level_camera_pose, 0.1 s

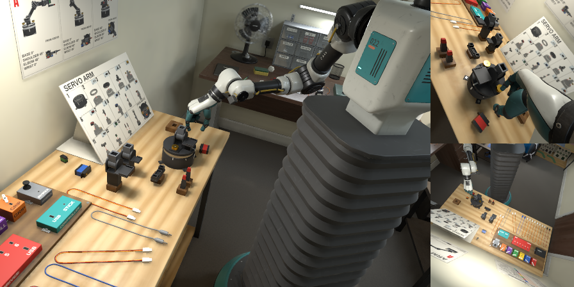R 35 636 1053, 0 100 0, -96 0 -27, 23, tips 15 20 125, 15 73 125, 7 44 74, -10 40 66, -21 39 60. Base. Camera 758, 10 55 83, 99 -17 0
R509659513500600500404500473023t500500500i500500500m500500500r500500500l500500500 B500500500

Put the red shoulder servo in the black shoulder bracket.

R511660514500600499410499457023r500500499
